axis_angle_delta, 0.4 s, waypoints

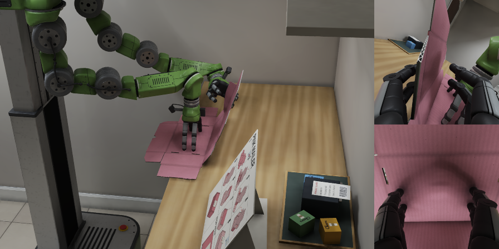R 526 -15 875, 0 0 -100, 1 100 0, 126, tips 18 -74 147, 18 74 147, -18 74 147, -18 -74 147. L 639 91 1001, 28 -96 -4, -84 -27 47, 49, tips 18 33 147, 18 -33 147, -18 -35 147, -18 33 147. Base. Camera 863 -1796 1931, -17 86 -48, 98 18 -3

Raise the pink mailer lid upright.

right position: -0.1 -0.2 -1.1; rotation: 0.44 -0.79 0.42 1.2; gripper: 11.7; thumb: -0.3 0.5 0.1; index: 0.0 -0.3 0.1; middle: 0.0 -0.5 0.2; ring: 0.0 0.3 0.1
left position: -3.7 0.1 0.5; rotation: 0.17 -0.88 -0.44 15.1; gripper: 4.9; thumb: 0.0 0.1 -0.1; index: 0.0 0.0 0.0; middle: 0.0 0.8 -0.2; ring: 0.0 0.0 0.0
base: 0.0 0.0 0.0
